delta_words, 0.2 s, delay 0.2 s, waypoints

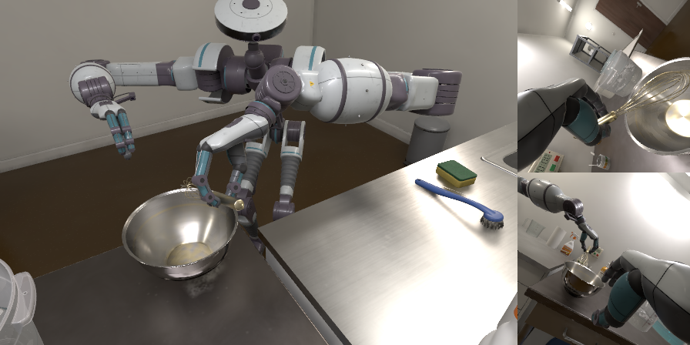R -382 462 814, 31 78 -54, 38 -62 -68, 69, tips 21 13 153, 30 103 155, 6 103 154. L -89 412 527, -6 84 -53, 80 36 48, 15, tips 22 -42 151, 30 -76 153, 6 -79 153. Camera 616, -2 56 83, 100 4 0

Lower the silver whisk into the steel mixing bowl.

R right 0 tipnear 1 open 1t500500500i500500500m500500500 L left 49 down 39 near 11 tipnear 3 ccw 1 close 14t503480493i499514495m499504498
